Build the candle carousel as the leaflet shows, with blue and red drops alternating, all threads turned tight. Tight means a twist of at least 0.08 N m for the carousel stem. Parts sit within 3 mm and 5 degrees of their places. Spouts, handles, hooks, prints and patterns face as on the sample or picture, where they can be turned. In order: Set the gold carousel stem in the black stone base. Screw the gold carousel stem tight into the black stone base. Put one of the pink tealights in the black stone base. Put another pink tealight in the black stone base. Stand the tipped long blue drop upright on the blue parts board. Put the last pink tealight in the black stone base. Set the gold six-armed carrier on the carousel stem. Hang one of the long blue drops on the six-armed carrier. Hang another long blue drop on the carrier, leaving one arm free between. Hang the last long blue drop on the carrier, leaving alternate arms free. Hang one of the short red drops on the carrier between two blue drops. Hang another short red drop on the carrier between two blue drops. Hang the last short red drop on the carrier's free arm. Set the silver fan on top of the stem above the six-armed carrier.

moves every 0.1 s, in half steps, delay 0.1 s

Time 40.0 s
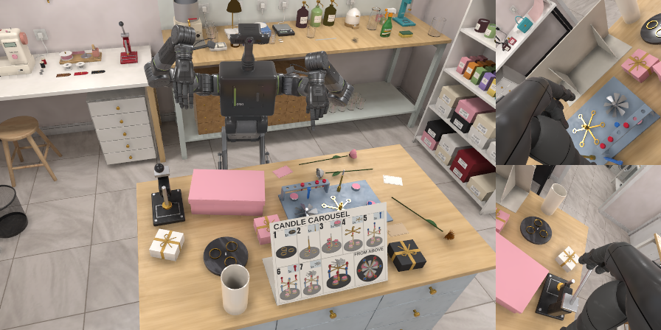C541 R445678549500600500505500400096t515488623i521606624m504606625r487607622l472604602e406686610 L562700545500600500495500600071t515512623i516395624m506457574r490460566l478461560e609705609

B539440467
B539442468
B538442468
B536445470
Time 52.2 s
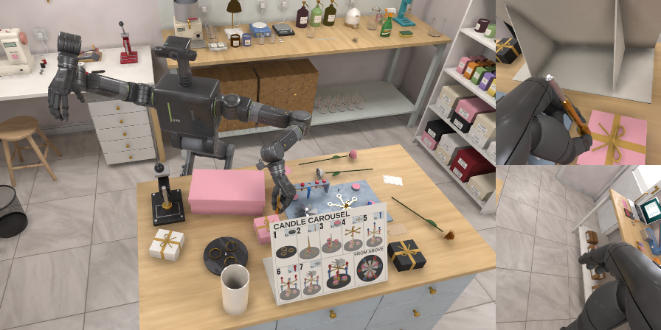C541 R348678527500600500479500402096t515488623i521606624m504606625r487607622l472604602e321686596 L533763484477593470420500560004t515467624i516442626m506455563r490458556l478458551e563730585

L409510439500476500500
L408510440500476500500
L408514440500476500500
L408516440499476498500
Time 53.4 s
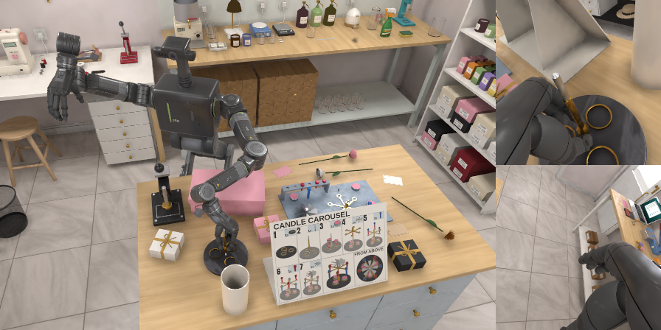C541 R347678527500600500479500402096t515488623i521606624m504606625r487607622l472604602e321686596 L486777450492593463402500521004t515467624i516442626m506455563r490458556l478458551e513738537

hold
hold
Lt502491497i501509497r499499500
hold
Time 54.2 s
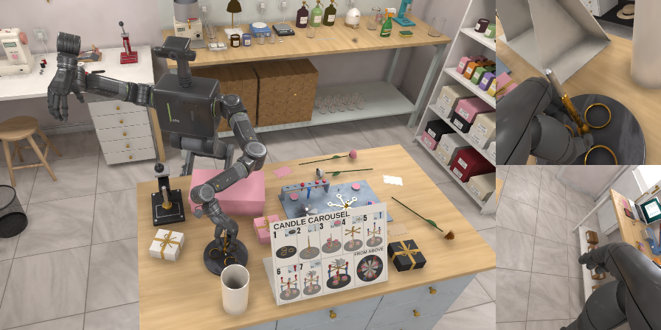C541 R348678527500600500479500402096t515488623i521606624m504606625r487607622l472604602e321686596 L486778450492592463402500521003t517467624i516442626m506455563r489457556l478458551e512738537

hold
hold
L499496503503500496500
L499496503505500493500
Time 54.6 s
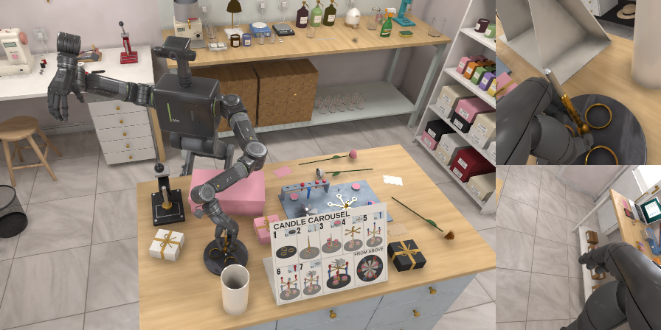C541 R348678527500600500479500402096t515488623i521606624m504606625r487607622l472604602e321686596 L486778450492593463402500521003t517467624i516442626m506455563r489457556l478458551e512738537

L501496502505500493500t499491498
L502498504505500493500
L500506504
L499512503
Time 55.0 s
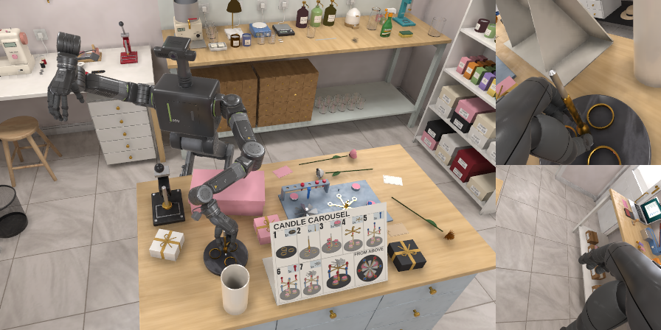C541 R348678527500600500479500402096t515488623i521606624m504606625r487607622l472604602e321686596 L486778451497594467402505521004t516467624i516442626m506455563r489457556l478458551e510737536

L501516502
L501514502
hold
L501502502
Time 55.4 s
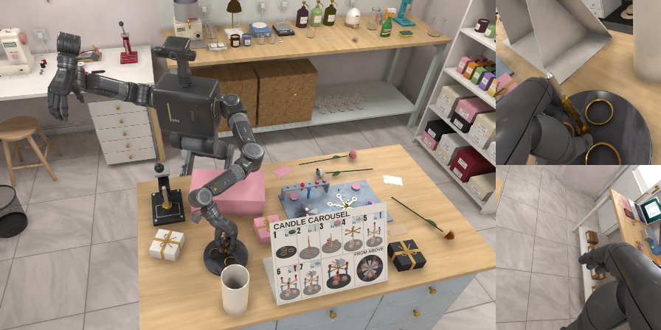C541 R348678527500600500479500402096t515488623i521606624m504606625r487607622l472604602e321686596 L486781451497594467402505521003t516467624i516441626m506455563r489457556l478458551e510739536

hold
hold
L504496503497512506500t500488496i502513496
L506492503493526513500t500487496i502514495
L506492503494540510500
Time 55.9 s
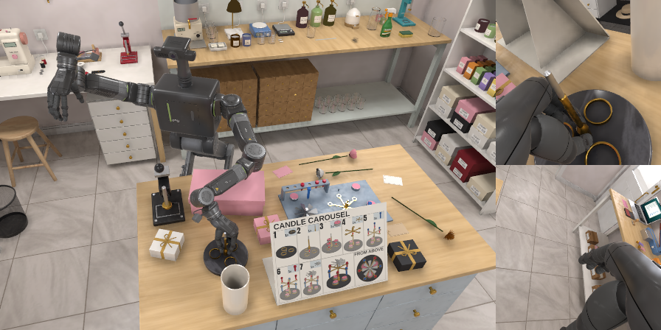C541 R347678527500600500479500402096t515488623i521606624m504606625r487607622l472604602e321686596 L486782451493594466404502526003t516467624i516442626m506455563r489457556l478458551e511740537

L506492503497552504500e564496527
L505492502498558501500e563492530
L506490499500560500500
L505490497500560500500
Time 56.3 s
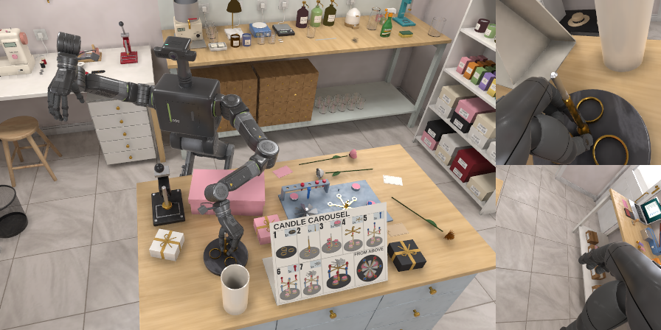C541 R348678527500600500479500402096t515488623i521606624m504606625r487607622l472604602e321686596 L487781450478593470419500559003t516467625i516442626m506455563r489457556l478458551e525740542

L505490497498560501500
L505490497498560501500
L504490495498560501500
L504490495498560501500
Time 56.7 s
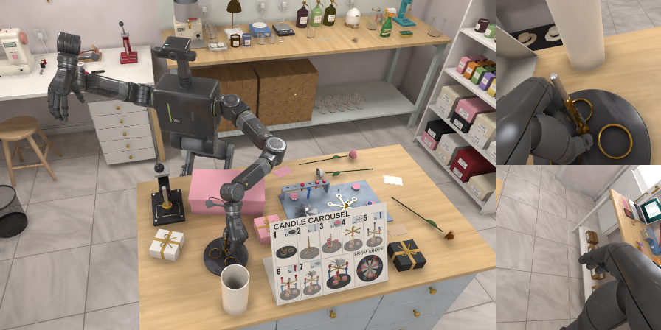C541 R348678527500600500479500402096t515488623i521606624m504606625r487607622l472604602e321686596 L487781450468593482451500587003t516467625i516442625m506455563r489457556l478458551e533740547

L502490495498560501500
L500490496498560501500
L499490498498560501500
L497492499498560501500
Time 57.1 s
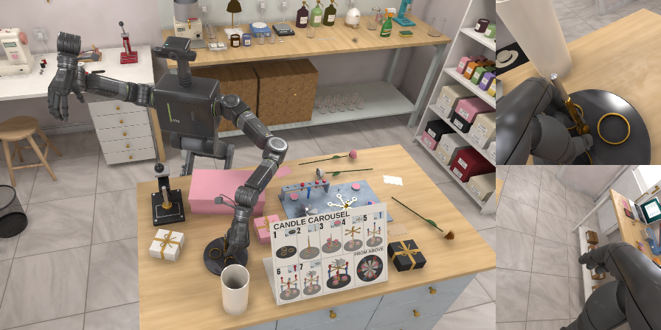C541 R348678527500600500479500402096t515488623i521606624m504606625r487607622l472604602e321686596 L487781450463593497492500600003t516467625i516442625m506455563r489457556l478458551e534741548

L497492499498558501500
L499494498500548500500
L500494500500536500500
hold
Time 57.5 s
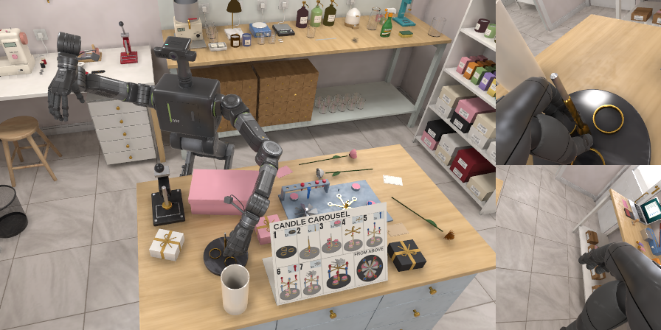C541 R348678527500600500479500402096t515488623i521606624m504606625r487607622l472604602e321686596 L487782449464593511529500596003t516467625i516442625m506455563r489457556l478458551e527742544

L501494502498506501500
hold
hold
hold
Lt500493498i501506498
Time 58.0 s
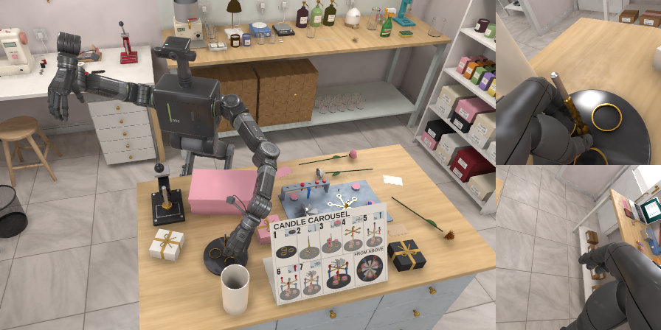C541 R348678527500600500479500402096t515488623i521606624m504606625r487607622l472604602e321686596 L487782449464593512534500594003t516467625i516442625m506455563r489457556l478458551e525742542

L501494502500498500500t500499500i500500501
Lt500501500i500499500
L501494502500496500500t500501500i500499500
L500498504500484500500t500502500i500498499e521494509
L500500504502466499500t500502499i499497499
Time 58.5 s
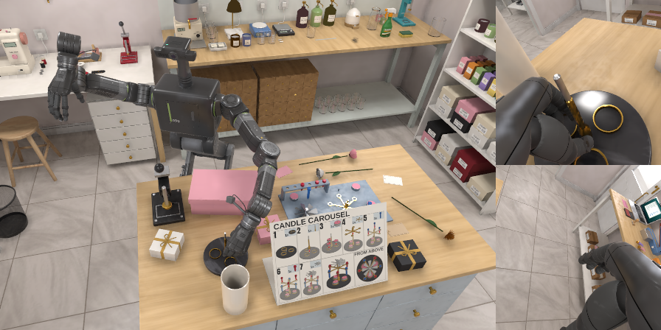C541 R348678527500600500479500402096t515488623i521606624m504606625r487607622l472604602e321686596 L487781449464593511531501595007t516470625i516440626m506455563r489457556l478458551e525742543

L501498506502448499500t500505499i499494499m500502503r500502503l501501503
L500496509500436500500t499503500m500503505r500501503
L498498510500430500500i500496500m500501507r500502507l501502506
L496498509500428500500m500500504l500501503e508500507
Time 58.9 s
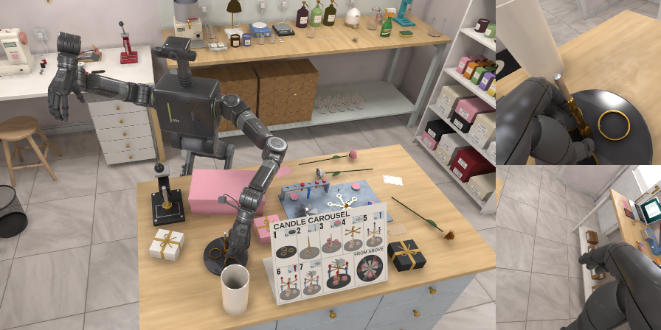C541 R348678527500600500479500402096t515488623i521606624m504606625r487607622l472604602e321686596 L487781450463593497493500600012t515474624i515435625m507458567r490458559l478459554e534740548

L495498507500426500500t500499500m500500503r500500504l500500503e494502497
L497498506498418501500m500500502r500500502l500500502
L497496506498414501500m500500502r500500502
L495494507500412500500m500500502
